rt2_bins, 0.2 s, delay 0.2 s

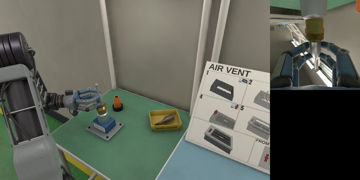R 706 185 182, 59 -80 1, 80 59 1, 28, tips 18 -21 146, 18 23 146, -18 19 146, -18 -16 145. Camera 241 -374 684, 66 50 -55, 57 -82 -6

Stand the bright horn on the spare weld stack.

0 128 128 128 128 128 132 190 128 126 128 128 131 128 128 130 128 128 126 128
